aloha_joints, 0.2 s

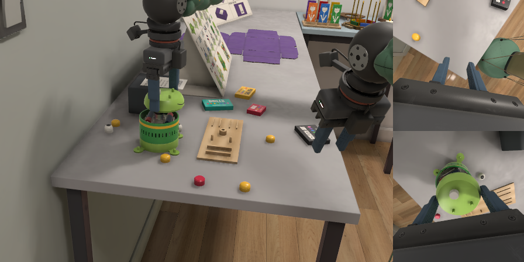R joints 89 24 -92 82 -90 87 -98, 884 -17 114, -1 0 -100, -40 -92 0, 88. L joints 87 65 -92 133 90 -66 -13, 577 192 118, 6 -37 -93, -98 -18 1, 38. Torso joints 610. Camera 862 859 474, -5 -89 -45, -100 4 4
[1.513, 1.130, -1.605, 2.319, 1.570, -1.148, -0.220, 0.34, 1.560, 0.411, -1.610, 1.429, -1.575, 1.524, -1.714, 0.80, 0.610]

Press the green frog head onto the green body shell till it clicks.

[1.513, 1.129, -1.605, 2.320, 1.570, -1.149, -0.219, 0.34, 1.545, 0.390, -1.614, 1.392, -1.587, 1.505, -1.773, 0.71, 0.610]
